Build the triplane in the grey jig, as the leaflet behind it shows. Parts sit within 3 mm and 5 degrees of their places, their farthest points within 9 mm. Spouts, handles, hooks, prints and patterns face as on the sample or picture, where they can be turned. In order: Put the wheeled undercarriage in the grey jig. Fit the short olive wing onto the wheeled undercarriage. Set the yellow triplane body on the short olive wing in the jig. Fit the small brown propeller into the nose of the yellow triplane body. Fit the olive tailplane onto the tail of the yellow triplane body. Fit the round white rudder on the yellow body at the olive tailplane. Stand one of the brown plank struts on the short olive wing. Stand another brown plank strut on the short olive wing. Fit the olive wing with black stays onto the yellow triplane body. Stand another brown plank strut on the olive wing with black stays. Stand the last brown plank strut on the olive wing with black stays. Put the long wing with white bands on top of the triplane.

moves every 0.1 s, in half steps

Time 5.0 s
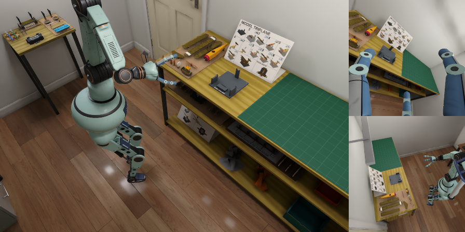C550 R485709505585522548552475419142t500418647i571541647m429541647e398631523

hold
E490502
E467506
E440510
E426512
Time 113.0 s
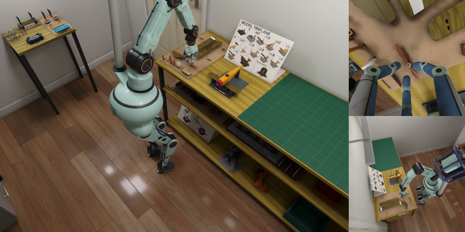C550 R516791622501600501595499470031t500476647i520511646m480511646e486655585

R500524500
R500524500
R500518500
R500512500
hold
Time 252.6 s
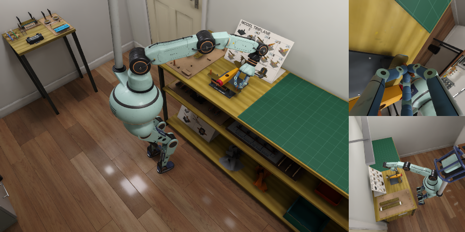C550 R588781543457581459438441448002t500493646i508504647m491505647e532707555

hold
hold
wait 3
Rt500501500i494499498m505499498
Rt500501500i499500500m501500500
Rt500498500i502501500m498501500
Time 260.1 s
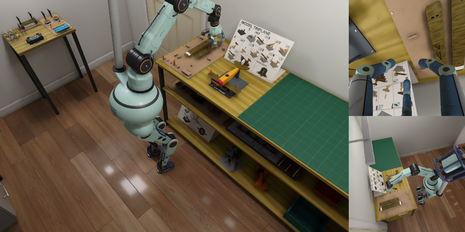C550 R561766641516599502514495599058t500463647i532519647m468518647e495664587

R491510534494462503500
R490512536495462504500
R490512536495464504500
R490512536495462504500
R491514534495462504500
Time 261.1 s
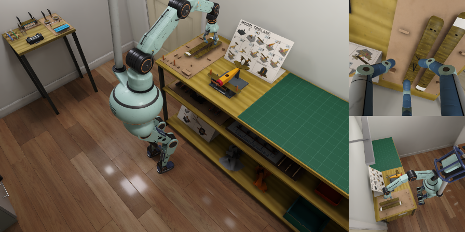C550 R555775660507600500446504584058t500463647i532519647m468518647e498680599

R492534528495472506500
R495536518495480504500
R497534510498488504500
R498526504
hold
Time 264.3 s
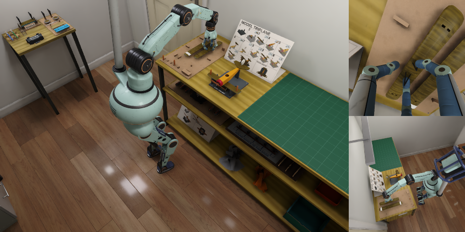C550 R554792664504600498433504574042t500473647i526514647m474513647e501694605

Rt500501500i496499499m504500499
Rt500505499i493497498m507498498
Ri492497498m508497498
hold
Rt500498501i496500500m504500500
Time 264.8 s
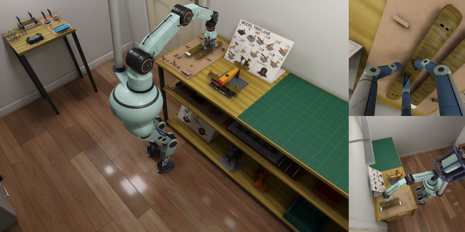C550 R554792664504600498433504574037t500477646i526512647m474512647e501694605

hold
Ri495500499m505500499
Ri494500499m506500499
Ri493500498m507500499
Rt500501499i494500498m506500498
Rt500505498i491497497m509497497
Ri491496497m509496497
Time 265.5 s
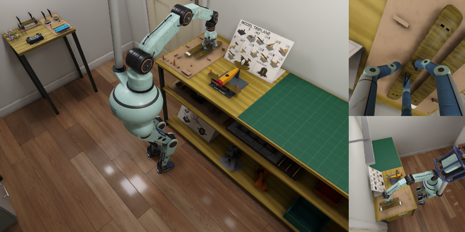C550 R554792664504600498433504574038t500477646i526513647m474513647e501694605

hold
hold
hold
R500496500
R500490500
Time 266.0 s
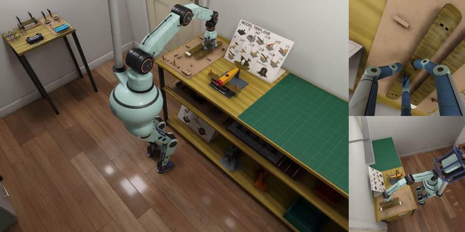C550 R554792664504600498433504574035t500480645i525511647m474512647e501693605

R500486500
R500486500
R500490500
R500492500
hold
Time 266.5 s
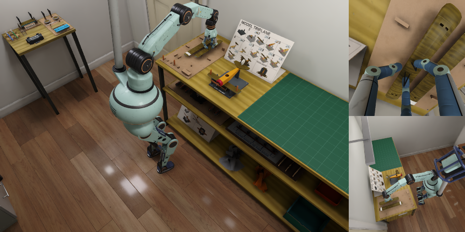C550 R554788664504600498433504574035t500480645i525511647m474511647e500692604

hold
hold
hold
hold
R497484496
R494466490500504500500
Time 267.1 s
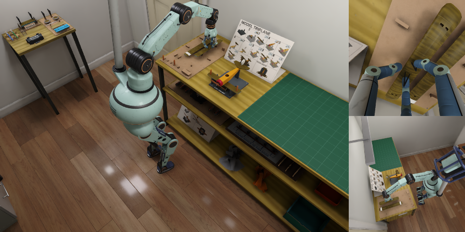C550 R554787664504600498433504574035t500480645i525511647m474511647e500691604

R486448475500510500500
R480438456502516501500
R475434435503524499500
R472436420503530499500
R474442412502534501500
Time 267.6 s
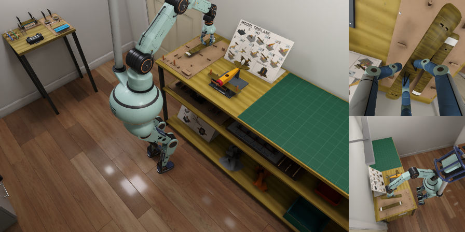C550 R549772650505600500447503585035t500480645i525511647m474511647e494669593

R478448409502538501500
R482456405502538501500
R487460405502538501500
R492466408502538501500
R496470408502540501500
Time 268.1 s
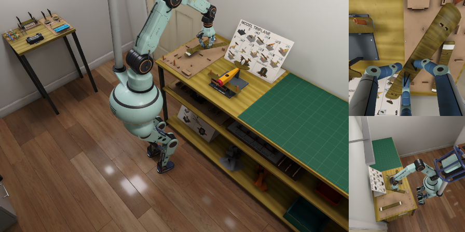C550 R544759622504600501483499599035t500480645i525511647m474511647e487651576

R501474408502540501500
R504478407502538501500
R507482409502538501500
R512486413502538501500
R516490414500538500500
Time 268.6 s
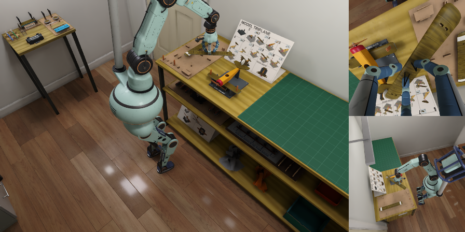C550 R546754598505600503520496598035t500480645i525511647m474511647e481642563

R518494414500538500500
R522496415502538501500
R527500415502538501500
R530504417503538499500
R532510417503538499500
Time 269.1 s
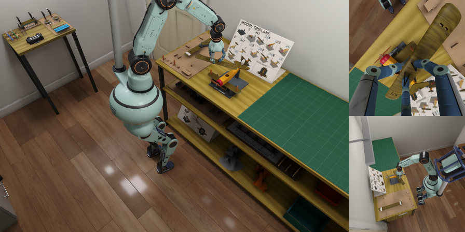C550 R554754574505600504554494584035t500480645i525511647m474511647e482641555

R536520419502538501500
R539530426502534501500
R536540440502528501500
R528546456500520500500
R515544476500512500500
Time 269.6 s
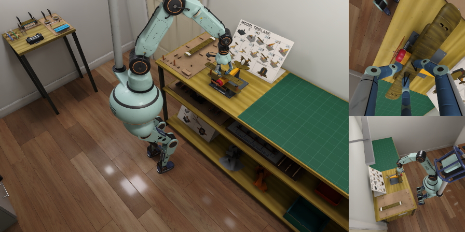C550 R562764558505600504574493567035t500480645i525511647m474511647e492646550

R506532492
R500516500
hold
hold
R500500500
hold
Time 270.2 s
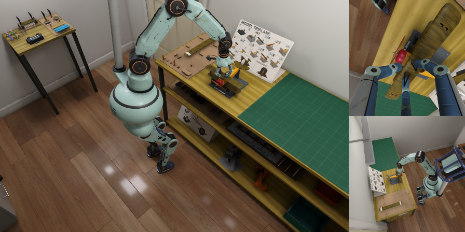C550 R563767558505600504574493567035t500480645i525511647m474511647e494648550

hold
hold
R500504500497500501500
R500508500495500504500
R502510501
R502512501
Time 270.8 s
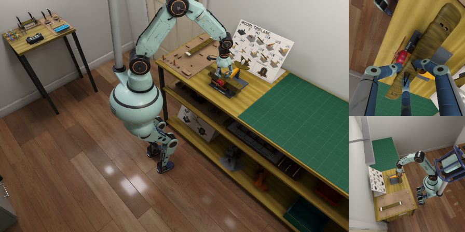C550 R563769558503600502574496567035t500480645i525511647m474511647e496649550

R500514500
R500514500
R500510500
R500506500
R498504499
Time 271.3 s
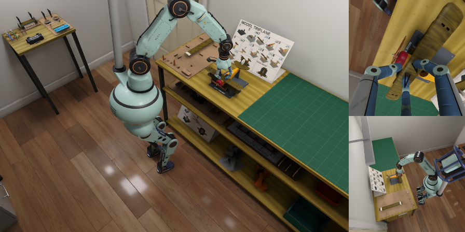C550 R563772558503600502574496567033t500480645i524511647m475511647e498650551

Rt500501500
R498500499
hold
Rt500496502i497502500m504501500
Ri496502500m505501500
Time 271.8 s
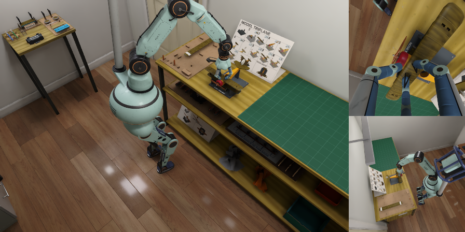C550 R563772557503600502574496567033t500480645i524511646m475511647e497650551

Rm506501499
Ri495501499m507501498
Ri494501499m508500498
Rm509500498
Rt500493500i499503499m504503498
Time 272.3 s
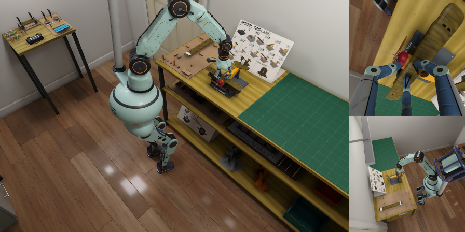C550 R563772557503600502574496567036t500477647i524513647m475513647e497650551

Rt500486500i506507499m496507498
Rt500488500i507508499m495507498
Ri507506499m494506499
Ri504501500m495502500
Rm497499501
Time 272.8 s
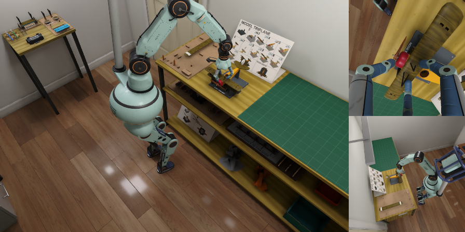C550 R563772557503600502574496567058t500463647i531520646m469521646e497650551

Ri501498501
Rm500498501
Ri500499500
Rm500499500
hold
Rt500499500i501500500m499500500
R505496503496498503500
R509494505495498504500
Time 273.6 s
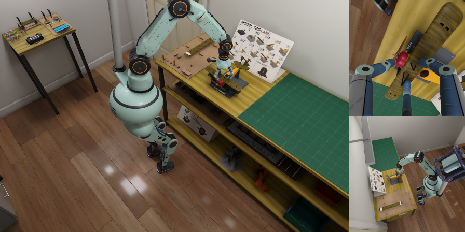C550 R563772558503600501574497567059t500462647i532518647m468518647e498650551

R507502504
R502512501499500502500
R500516500
R501512503
R501512503
